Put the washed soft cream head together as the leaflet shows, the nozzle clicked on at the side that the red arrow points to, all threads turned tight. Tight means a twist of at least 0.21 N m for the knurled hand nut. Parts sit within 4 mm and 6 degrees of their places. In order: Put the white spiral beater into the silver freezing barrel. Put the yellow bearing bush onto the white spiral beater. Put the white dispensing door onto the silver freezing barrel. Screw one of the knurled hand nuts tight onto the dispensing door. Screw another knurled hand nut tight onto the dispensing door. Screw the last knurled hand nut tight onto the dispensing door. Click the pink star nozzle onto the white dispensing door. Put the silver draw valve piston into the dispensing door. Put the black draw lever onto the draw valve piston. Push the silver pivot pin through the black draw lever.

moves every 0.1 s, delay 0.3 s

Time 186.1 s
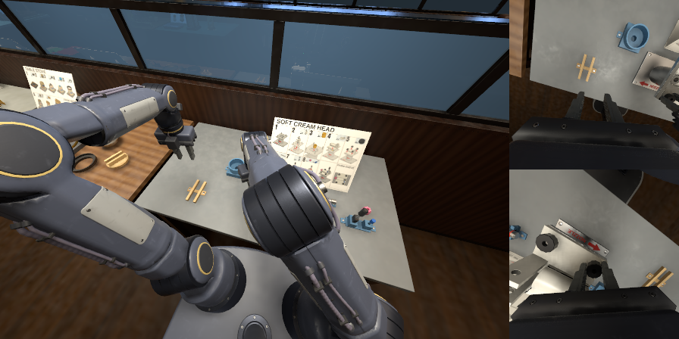C552 R500647340500600500407500462027e511552272 L437619352500600500600500495036e430536278

hold
R501500499500501500500
R500500498
R500490498500500500515e496500495
R501474498e495498488
R505462497e502492486
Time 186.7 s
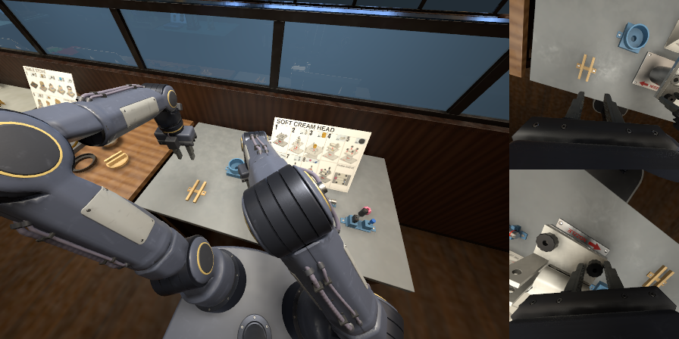C552 R500647340500600500407500463037e511552271 L437619352500600500600500495036e430536278

R513458495e511486486
R526461491499496500500
R540472485498488499500
R552481482497477498500
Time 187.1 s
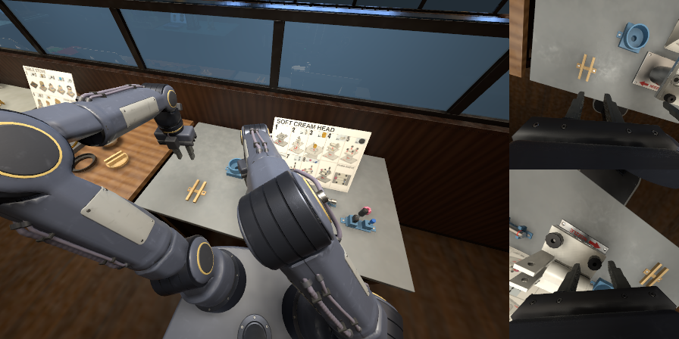C552 R500638340500600500407500463052e510550267 L437619352500600500600500495036e431536277

R558490480495466497500
R559497480494458495500
R561502480495455494500
R561505480496454493500
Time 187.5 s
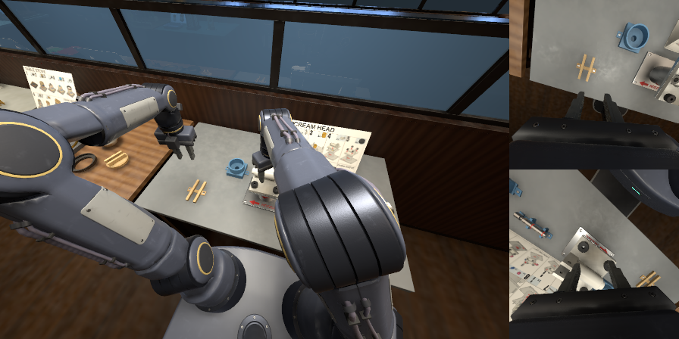C552 R516625335502600498415500447052e521541262 L437619352500600500600500495036e430536278

R561507481498455493500 L501498498500500500500
R561509482499455492500
R560510482500455492500
R560511483501455492500
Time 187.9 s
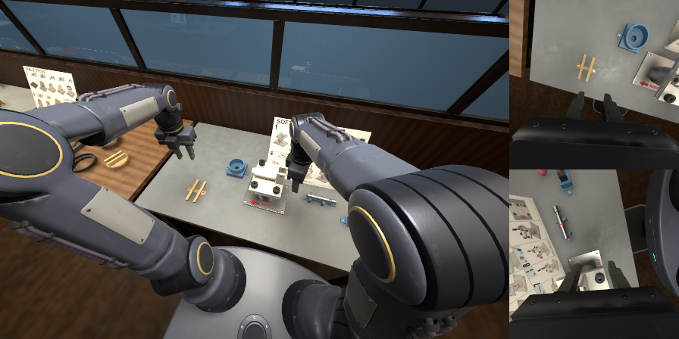C552 R540626327512599495462500408052e537535259 L437619352500600500600500495036e430536278

R559511484502456492500
R559512484503455493500
R556512485504456494500
R552511486505459495500
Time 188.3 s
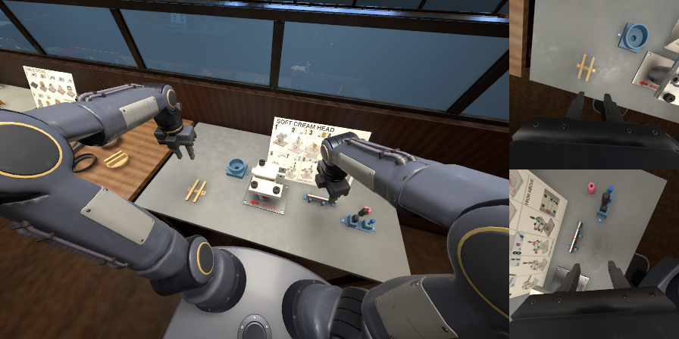C552 R566630321522597506526501403052e555531250 L437618352500600500600500495036e430536278

R542508488505466496500
R536507489505471496500
R531505490504474497500
R529503491503477498500
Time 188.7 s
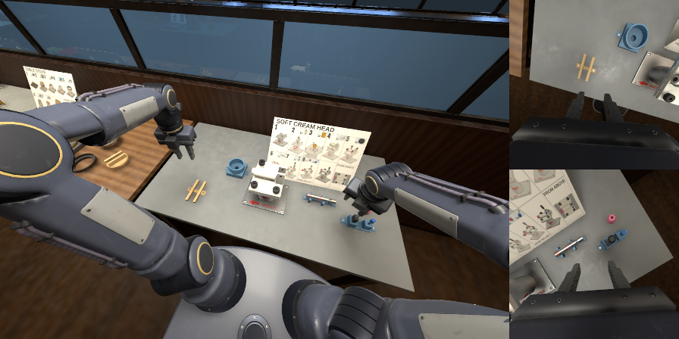C552 R589635315520595526578501437052e576532237 L437618352500600500600500495036e430536278

R526502493503481499500
R514501496502490499500
R505500498
hold
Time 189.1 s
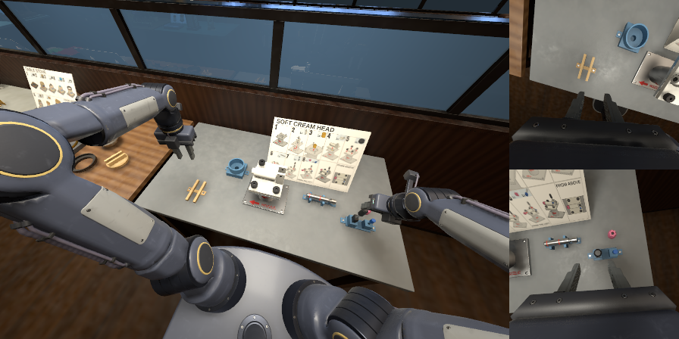C552 R603638311510592538596500472052e583535229 L437618352500600500600500495036e430536278

hold
hold
hold
R499499499
hold
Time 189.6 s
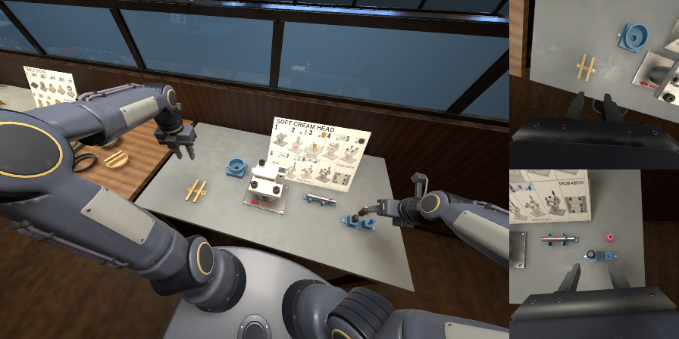C552 R607638310508591540598500481052e583535229 L437618352500600500600500495036e430536278

hold
R499500500
B500498500
B499493501
B497487502
